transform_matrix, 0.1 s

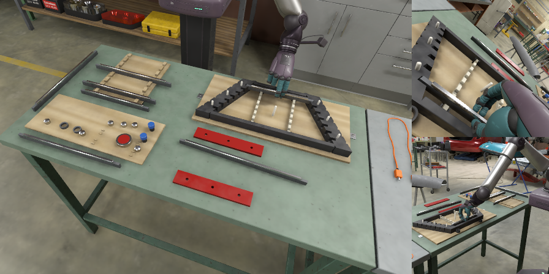R 393 485 907, 7 -1 -100, 100 3 7, 11, tips 16 37 123, 24 62 125, 7 63 125, -10 43 57, -21 39 57. Base. Camera 1174 443 1525, -61 -17 -77, -32 95 4
matrix: -0.026 0.997 0.069 0.393 1.000 0.026 -0.011 0.485 -0.013 0.069 -0.998 0.907; gripper: 0.011; thumb: 0.016 0.037 0.123; index: 0.024 0.062 0.125; middle: 0.007 0.063 0.125; ring: -0.010 0.043 0.057; little: -0.021 0.039 0.057
base: 0.000 0.000 0.000

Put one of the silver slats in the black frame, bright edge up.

matrix: -0.027 0.997 0.069 0.391 1.000 0.027 -0.011 0.485 -0.013 0.069 -0.998 0.908; gripper: 0.022; thumb: 0.015 0.025 0.125; index: 0.024 0.063 0.125; middle: 0.007 0.063 0.126; ring: -0.010 0.041 0.062; little: -0.021 0.039 0.059
